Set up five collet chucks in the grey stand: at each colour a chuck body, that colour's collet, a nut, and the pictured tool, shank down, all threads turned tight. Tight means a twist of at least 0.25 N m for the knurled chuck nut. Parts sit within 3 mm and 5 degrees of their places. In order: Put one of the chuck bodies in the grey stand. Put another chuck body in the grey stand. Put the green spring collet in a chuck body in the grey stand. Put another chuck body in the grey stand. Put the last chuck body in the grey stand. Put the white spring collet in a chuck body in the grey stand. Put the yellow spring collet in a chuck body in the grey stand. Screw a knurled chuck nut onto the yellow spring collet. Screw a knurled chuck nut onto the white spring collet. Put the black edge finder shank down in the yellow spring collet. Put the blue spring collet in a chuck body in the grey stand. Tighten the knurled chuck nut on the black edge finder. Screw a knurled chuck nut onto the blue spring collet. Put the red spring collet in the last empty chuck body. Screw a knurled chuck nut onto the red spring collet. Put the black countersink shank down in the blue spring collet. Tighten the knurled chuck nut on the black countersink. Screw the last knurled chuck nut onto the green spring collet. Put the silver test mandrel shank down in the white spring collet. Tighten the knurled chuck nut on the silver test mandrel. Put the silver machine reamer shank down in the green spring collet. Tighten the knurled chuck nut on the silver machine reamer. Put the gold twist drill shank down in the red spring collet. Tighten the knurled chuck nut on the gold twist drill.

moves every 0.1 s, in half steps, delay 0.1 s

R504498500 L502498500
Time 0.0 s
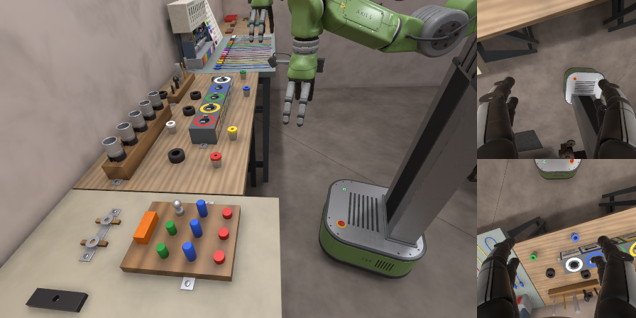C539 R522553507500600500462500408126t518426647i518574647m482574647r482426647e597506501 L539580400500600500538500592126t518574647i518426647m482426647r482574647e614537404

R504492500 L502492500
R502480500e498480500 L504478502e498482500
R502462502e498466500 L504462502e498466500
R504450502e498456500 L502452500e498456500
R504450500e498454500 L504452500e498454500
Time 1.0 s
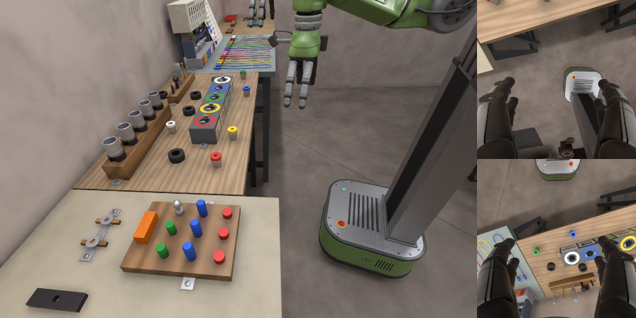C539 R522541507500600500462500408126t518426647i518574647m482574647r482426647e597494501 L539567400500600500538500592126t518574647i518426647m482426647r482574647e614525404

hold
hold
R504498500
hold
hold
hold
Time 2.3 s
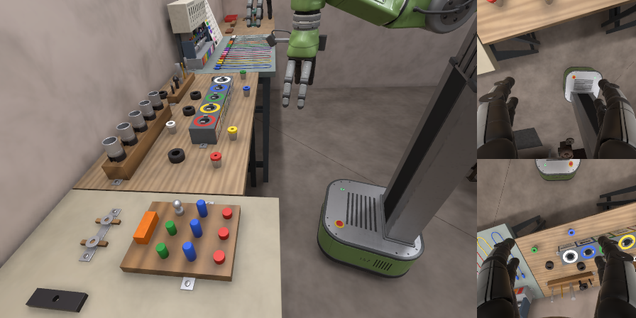C539 R518540506500600500463500407126t518426647i518574647m482574647r482426647e592494501 L537567399500600500537500593126t518574647i518426647m482426647r482574647e610525404

B537506517
B542507520
B546508522
B549508523
B552509524
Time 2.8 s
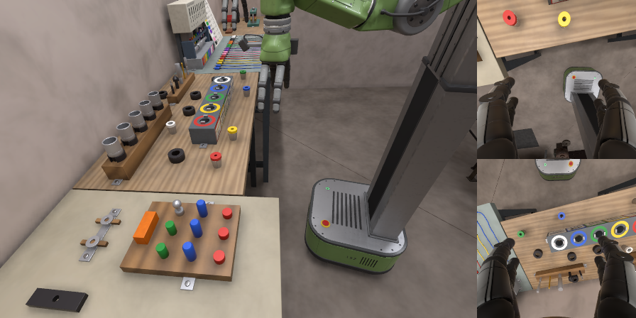C539 R494541501500600500469500405126t518426647i518574647m482574647r482426647e569494501 L520567396500600500531500595126t518574647i518426647m482426647r482574647e593525405

B555509525
B556510526
B556509526
B556509526
B554509525
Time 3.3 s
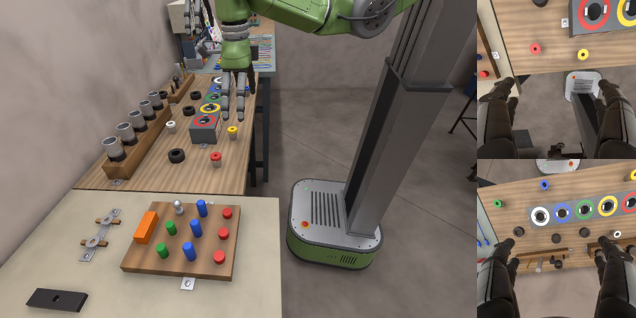C539 R461541491500600500478500402126t518426647i518574647m482574647r482426647e536494498 L496567389500600500522500598126t518574647i518426647m482426647r482574647e569525405

B551509524
B547508523
B543507521
B539506518
B533505515
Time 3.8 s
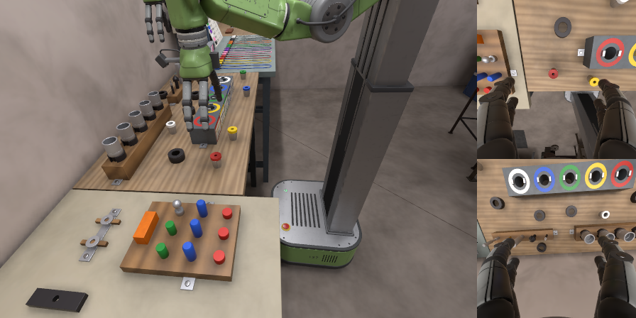C539 R431541479500600500486500401126t518426647i518574647m482574647r482426647e507494492 L475567380500600500514500599126t518574647i518426647m482426647r482574647e547525402

B527504512
B520503509
L506496502 B514502506
B506501503
hold
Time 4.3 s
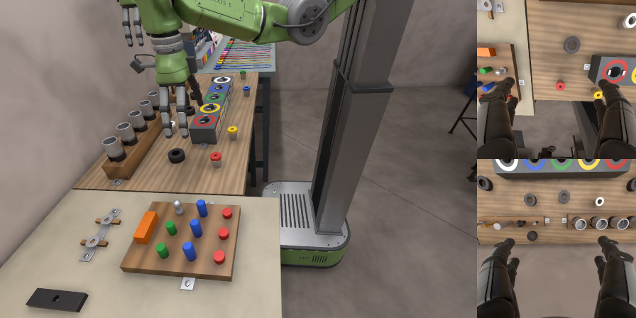C539 R417541472500600500490500400126t518426647i518574647m482574647r482426647e492494489 L465567376500600500510500600126t518574647i518426647m482426647r482574647e536525401

hold
hold
hold
hold
hold
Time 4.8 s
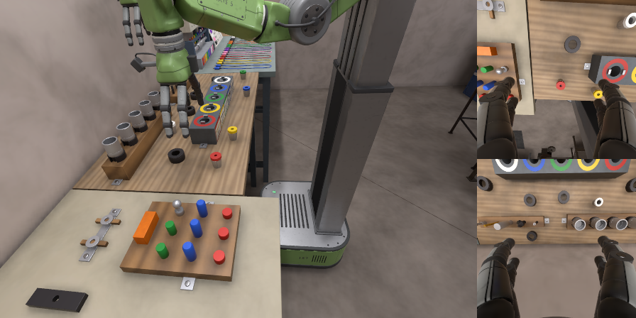C539 R418540472500600500490500400126t518426647i518574647m482574647r482426647e491494488 L466567376500600500509500600126t518574647i518426647m482426647r482574647e536525401

hold
hold
hold
hold
hold
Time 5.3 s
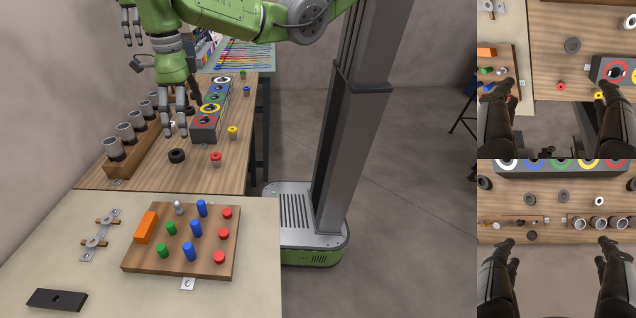C539 R417541472500600500490500400126t518426647i518574647m482574647r482426647e491494488 L465567376500600500509500600126t518574647i518426647m482426647r482574647e536525401

hold
hold
hold
R503514486500480502500e498518492 L478502503500520500500e498498500
R502532466500460504500 L452508503500542500500
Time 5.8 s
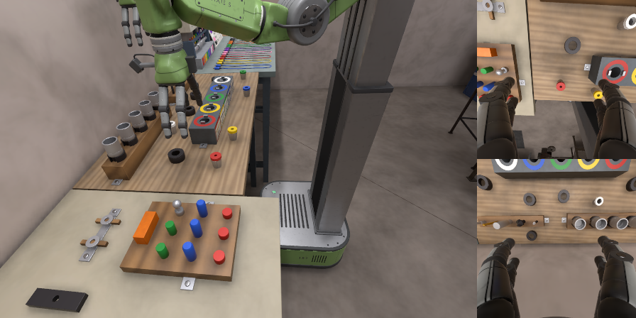C539 R417541472500600500490500400126t518426647i518574647m482574647r482426647e491494488 L465567376500600500509500600126t518574647i518426647m482426647r482574647e535525401

R501552444500438504500 L422514502500564500500
R498564430502422504500t500503500i500498500m500498500r500503500 L402518503500580502500t500497500i500503500m500503500r500497500
R498574422502412504500t500508500i500492500m500492500r500508500 L390520504500588502500t500492500i500509500m500509500r500491500
R498574420502410506500t500512500i500488500m500488500r500512500 L388520506500592502500t500488500i500512500m500512500r500488500
R500572420504410506500t500511500i500489500m500489500r500511500 L388518506500594502500t500489500i500511500m500511500r500489500
